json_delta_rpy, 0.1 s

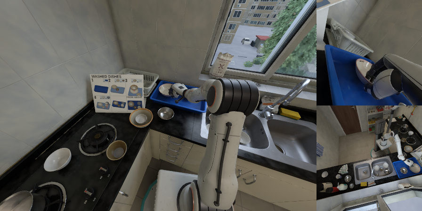R 779 139 858, 38 24 -89, 76 47 45, 2, tips 22 59 176, 32 83 177, 9 81 174, -14 61 79, -31 60 72. Base. Camera 23 167 1480, 70 9 -71, 13 -99 0

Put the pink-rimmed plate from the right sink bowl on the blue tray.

{"arm": {"grip": 0.04, "thumb": {"thumb_x": 0.0, "thumb_y": -1.3, "thumb_z": -0.4}, "index": {"index_x": 0.0, "index_y": 1.1, "index_z": 0.0}, "middle": {"middle_x": 0.0, "middle_y": 1.0, "middle_z": 0.1}}}
